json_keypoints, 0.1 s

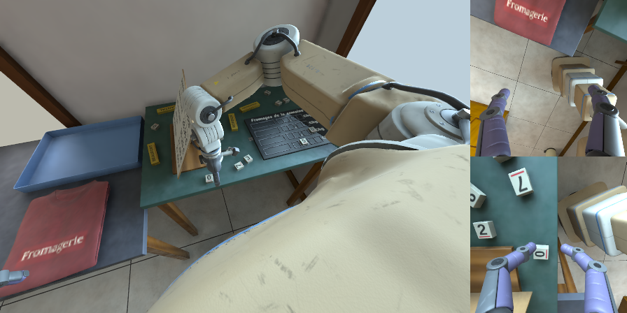R 343 -181 909, -1 -1 -100, -89 47 0, 40, tips 0 -29 146, 0 28 146. L 286 294 1126, 0 0 -100, 0 -100 0, 126, tips 0 75 146, 0 -74 147. Base. Head -40 54. Camera 74 -46 1432, 45 -38 -81, -64 -77 0
{"right": {"points": [343.2, -180.0, 1029.2, 369.1, -195.0, 909.1, 316.0, -167.1, 909.2], "thumb": [0.0, -28.6, 146.1], "index": [0.0, 27.9, 146.3]}, "left": {"points": [286.6, 293.9, 1245.9, 286.5, 220.7, 1126.0, 286.3, 366.8, 1125.8], "thumb": [0.0, 74.5, 146.0], "index": [0.0, -74.1, 146.5]}, "base": [0.0, 0.0, 0.000], "head": [-0.700, 0.936]}

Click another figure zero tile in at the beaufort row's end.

{"right": {"points": [343.0, -176.2, 1027.0, 369.3, -190.7, 907.0, 316.1, -163.0, 907.0], "thumb": [0.0, -28.9, 146.2], "index": [0.0, 28.0, 146.2]}, "left": {"points": [286.8, 293.5, 1245.9, 286.7, 220.4, 1125.9, 286.5, 366.5, 1125.9]}}
